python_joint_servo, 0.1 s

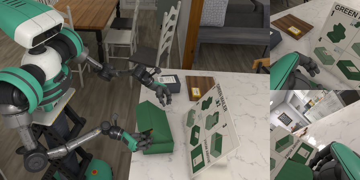R joints 9 19 -42 104 -50 -55 160, 537 -69 110, 84 50 -20, 49 -87 -8, 0, tips 14 36 125, 25 47 124, 2 49 122, -10 43 56, -22 42 51. L joints 35 21 -30 104 10 -90 108, 581 129 181, 44 -50 -75, -50 -83 25, 24, tips 15 -28 124, 23 -66 125, 7 -67 125, -10 -40 66, -22 -39 59. Torso joints 404. Base. Camera 629 -768 961, -18 77 -62, 97 23 0
right.servo_j([0.158, 0.338, -0.737, 1.811, -0.875, -0.953, 2.785])
right.gripper.move(0.000)
right.move_thumb(0.014, 0.036, 0.125)
right.move_index(0.025, 0.047, 0.124)
right.move_middle(0.002, 0.049, 0.122)
right.move_ring(-0.010, 0.043, 0.056)
right.move_little(-0.022, 0.042, 0.051)
left.servo_j([0.619, 0.371, -0.529, 1.807, 0.175, -1.577, 1.876])
left.gripper.move(0.024)
left.move_thumb(0.015, -0.028, 0.124)
left.move_index(0.023, -0.066, 0.125)
left.move_middle(0.007, -0.067, 0.125)
left.move_ring(-0.010, -0.040, 0.066)
left.move_little(-0.022, -0.039, 0.059)
torso.move(0.404)
base.move(0.000, 0.000, 0.000)

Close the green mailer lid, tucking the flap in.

right.servo_j([0.158, 0.340, -0.736, 1.810, -0.871, -0.951, 2.785])
right.move_thumb(0.019, 0.067, 0.112)
right.move_index(0.020, 0.037, 0.118)
right.move_middle(0.005, 0.040, 0.117)
right.move_ring(-0.011, 0.042, 0.056)
right.move_little(-0.021, 0.041, 0.051)
left.servo_j([0.786, 0.235, -0.558, 1.518, 0.318, -1.606, 1.746])
left.move_little(-0.021, -0.039, 0.059)
